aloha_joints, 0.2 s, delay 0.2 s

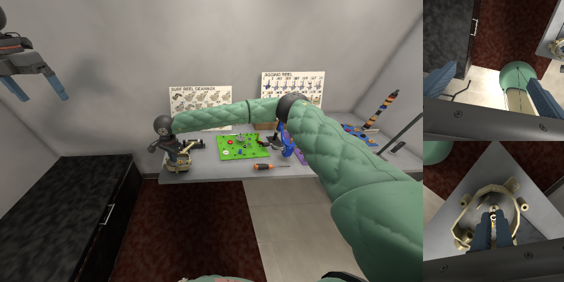R joints 85 14 -99 104 -97 82 124, 631 155 876, 0 0 -100, 56 83 0, 9. L joints 127 76 -107 113 106 -105 38, 603 499 1233, 0 0 -100, 0 -100 0, 110. Torso joints 662. Base. Head -4 41. Camera 129 -1 1431, 75 -5 -66, -7 -100 0
[2.223, 1.330, -1.861, 1.974, 1.849, -1.833, 0.658, 1.00, 1.482, 0.251, -1.722, 1.810, -1.690, 1.425, 2.169, 0.08, 0.662, 0.000, 0.000, 0.000, -0.070, 0.724]

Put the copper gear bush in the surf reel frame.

[2.223, 1.331, -1.861, 1.974, 1.849, -1.833, 0.657, 1.00, 1.467, 0.250, -1.728, 1.804, -1.707, 1.409, 2.185, 0.00, 0.662, 0.000, 0.000, 0.000, -0.069, 0.724]
